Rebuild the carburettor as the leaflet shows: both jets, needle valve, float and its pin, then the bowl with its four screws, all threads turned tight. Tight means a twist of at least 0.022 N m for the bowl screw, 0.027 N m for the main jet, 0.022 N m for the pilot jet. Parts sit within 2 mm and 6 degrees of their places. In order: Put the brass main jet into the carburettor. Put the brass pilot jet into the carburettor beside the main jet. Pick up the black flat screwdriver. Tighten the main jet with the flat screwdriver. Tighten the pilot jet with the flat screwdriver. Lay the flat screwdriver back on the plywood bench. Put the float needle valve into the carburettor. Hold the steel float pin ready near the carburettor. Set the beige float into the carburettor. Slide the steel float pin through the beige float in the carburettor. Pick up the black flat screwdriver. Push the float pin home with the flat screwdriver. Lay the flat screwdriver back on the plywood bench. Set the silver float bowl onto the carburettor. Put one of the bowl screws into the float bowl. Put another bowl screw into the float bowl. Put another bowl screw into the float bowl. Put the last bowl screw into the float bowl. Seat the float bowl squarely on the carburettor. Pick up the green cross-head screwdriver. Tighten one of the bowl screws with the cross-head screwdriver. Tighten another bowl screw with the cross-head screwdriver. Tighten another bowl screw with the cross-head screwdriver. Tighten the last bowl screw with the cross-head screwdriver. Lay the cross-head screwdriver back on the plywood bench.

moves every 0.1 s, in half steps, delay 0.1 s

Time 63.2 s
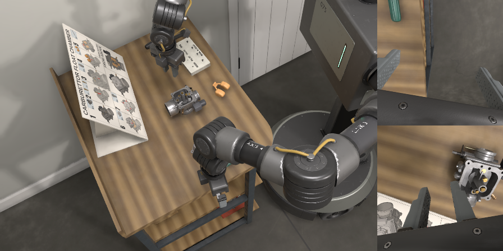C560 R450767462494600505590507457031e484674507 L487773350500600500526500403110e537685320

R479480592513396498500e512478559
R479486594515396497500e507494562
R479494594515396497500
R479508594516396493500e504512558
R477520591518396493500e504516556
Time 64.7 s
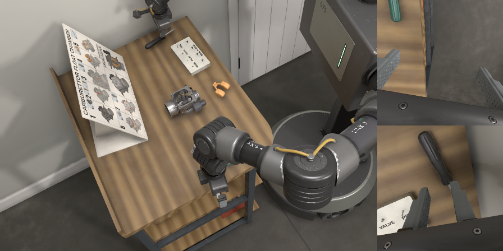C560 R436788526485597520456476586031e488691545 L487773350500600500526500403110e537685320

R494512521505474497500e502514511
R501504508502490498500
hold
hold
hold
R500522500e498522502
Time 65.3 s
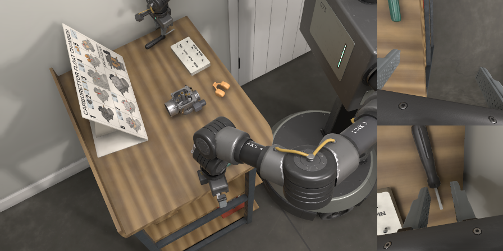C560 R435790530484597521441474577031e489695548 L487773350500600500526500403110e537685320

R500544500e496540501
R502556500e494546499
R500548500
R500530500
hold
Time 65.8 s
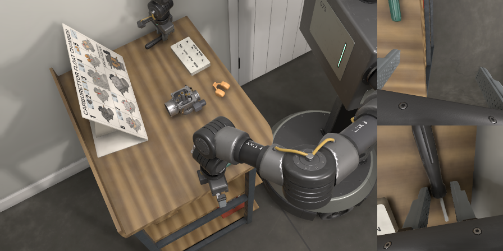C560 R435800530485597521442474577031e488702548 L487773350500600500526500403110e537684320

hold
hold
hold
R500500500500500500469
hold
hold
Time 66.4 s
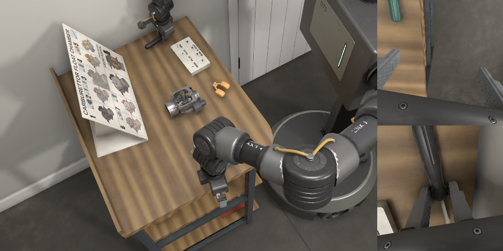C560 R435801530484597521442474577022e488704548 L487773350500600500526500403110e537684320

hold
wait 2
R500480500
R500460498
R502446490
R508448479500498500500
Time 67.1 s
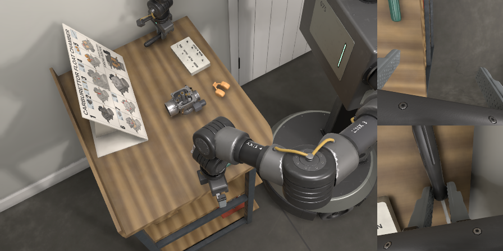C560 R435795530484597521442474577021e489700548 L487773350500600500526500403110e537684320

R511444459500496500500
R515438440500494498500
R518430422500492498500e492452464
R521424414500490498500e492436452
R522418411500490500500e498418445
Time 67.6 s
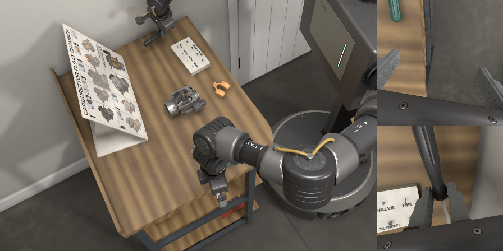C560 R439779515483597520437474573021e488690543 L487773350500600500526500403110e537685321

R524418411500490500500e500418441
R526424411498492500500e502428441
R528430412498492498500e505430436
R535436407498490498500e508436434
R542444402500488498500e508446434
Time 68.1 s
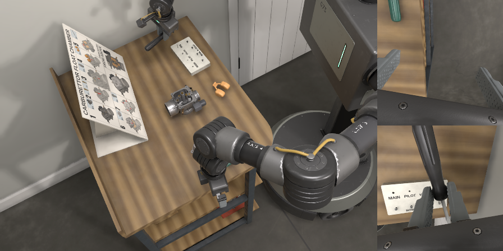C560 R445761493482597518431475568021e488671527 L487773350500600500526500403110e537685321

R553458400500486500500e510448431
R559468399500486500500e511454427
R564482402500486500500e509468428
R566490402498488500500e506482432
R570500405498488500500e504488430
